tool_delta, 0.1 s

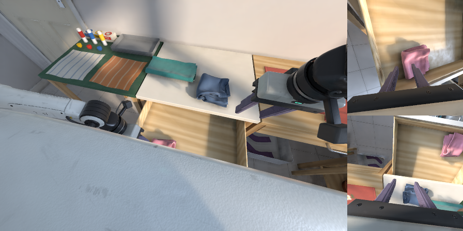R 245 311 192, 7 96 28, -97 0 25, 64. L -129 521 144, 34 94 -8, 91 -34 -23, 46. Base. Head 14 60. Camera 1275, 0 87 50, 100 0 0

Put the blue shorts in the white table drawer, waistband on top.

R500500500 L509507480501502501503 E499499
